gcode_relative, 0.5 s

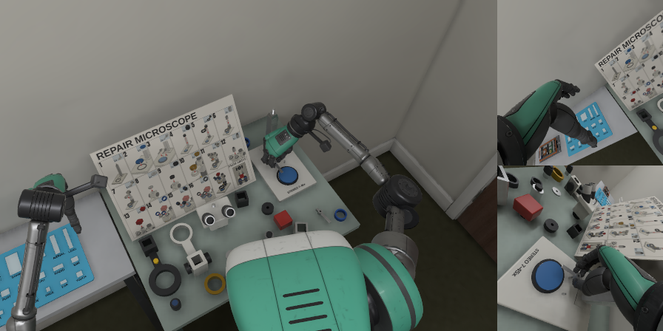R 584 -281 53, 14 1 -99, -2 100 1, 7, tips 15 35 124, 24 58 125, 6 58 125, -10 41 62, -21 40 56. L 540 296 341, 0 0 -100, -100 0 0, 96, tips 15 12 123, 21 -106 124, 4 -106 125, -13 -107 122, -28 -104 102. Base. Camera -44 184 1229, 47 -27 -84, -48 -88 2

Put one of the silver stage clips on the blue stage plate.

T1 G91 G1 X-0.9 Y-0.1 Z-5.0 A0.0 B0.0 C-0.5 S0.0
